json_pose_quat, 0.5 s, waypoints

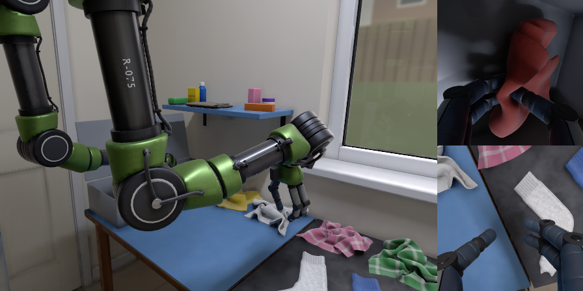R 486 -299 152, 17 0 -99, -34 -94 -6, 35, tips 0 -27 145, 12 26 146, -12 25 146. L 612 274 44, 52 0 -85, 85 -5 52, 0, tips 0 7 141, 12 -10 144, -12 -10 144. Base. Camera -126 -588 467, 74 64 -22, 65 -76 1
{"right": {"position": [0.486, -0.299, 0.152], "rotation": [0.014, -0.981, 0.174, -0.085], "gripper": 0.035, "thumb": [0.000, -0.027, 0.145], "index": [0.012, 0.026, 0.146], "middle": [-0.012, 0.025, 0.146]}, "left": {"position": [0.612, 0.274, 0.044], "rotation": [0.188, 0.698, 0.663, 0.195], "gripper": 0.000, "thumb": [0.000, 0.007, 0.141], "index": [0.012, -0.010, 0.144], "middle": [-0.012, -0.010, 0.144]}, "base": [0.000, 0.000, 0.000]}

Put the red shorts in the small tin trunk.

{"right": {"thumb": [0.000, -0.027, 0.146]}, "left": {"position": [0.600, 0.275, 0.040], "rotation": [0.191, 0.697, 0.661, 0.200], "thumb": [0.000, -0.012, 0.130], "index": [0.012, 0.008, 0.135], "middle": [-0.012, 0.008, 0.135]}}
